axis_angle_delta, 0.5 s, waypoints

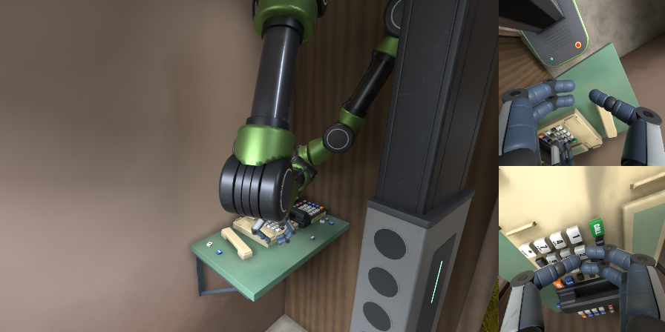R 419 -37 844, 4 -17 -98, 99 -10 5, 2, tips 0 -10 129, 12 13 131, -12 5 129. L 198 148 928, 0 0 -100, 51 86 0, 18, tips 0 18 130, 12 -17 131, -12 -17 131. Base. Camera -318 615 1392, 77 -56 -30, -59 -81 0

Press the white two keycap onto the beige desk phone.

right position: 0.9 -0.1 0.8; rotation: -0.12 -0.98 0.18 6.6; gripper: 1.3; thumb: 0.0 -0.6 0.0; index: 0.0 0.4 0.0; middle: 0.0 0.9 0.1
left position: 0.0 0.0 0.0; rotation: 0.26 -0.97 -0.03 0.1; gripper: 1.9; thumb: 0.0 0.0 0.0; index: 0.0 0.0 0.0; middle: 0.0 0.0 0.0
base: 0.0 0.0 0.0
